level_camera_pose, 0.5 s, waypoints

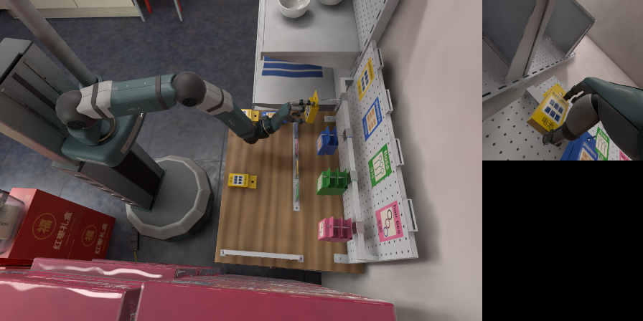R 193 795 545, 99 10 0, 10 -98 18, 52, tips 15 1 125, 15 91 126, 7 45 64. Base. Camera 981, -7 91 41, 100 7 0
R548699386599510500510402518052t500500500i500500500m500500500 B500500500

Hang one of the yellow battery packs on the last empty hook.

R554700386599510499510402518037t500507501i500493501
